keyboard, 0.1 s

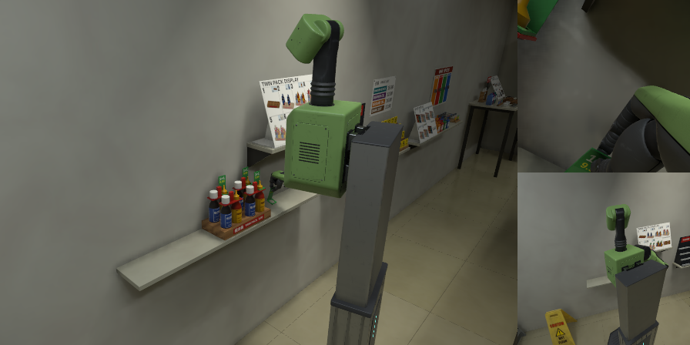R 81 753 1750, -29 88 37, -57 -47 67, 0, tips 15 38 124, 17 50 125, 6 43 66, -10 41 58. Base. Camera 844, 1 36 93, 100 -2 0

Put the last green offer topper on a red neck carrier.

> d4 r3 s9 k1 l2
